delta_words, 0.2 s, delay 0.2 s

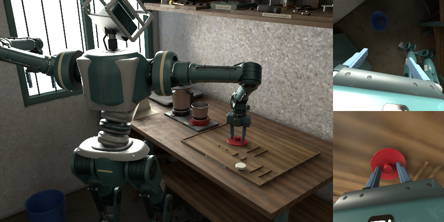R 327 743 1459, 0 100 0, 91 0 -41, 44. L -644 494 1608, 0 100 -1, 100 0 -7, 110. Base. Camera 779, -1 38 93, 100 3 0

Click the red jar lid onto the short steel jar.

R down 1 tipaway 0 close 40 B500500500
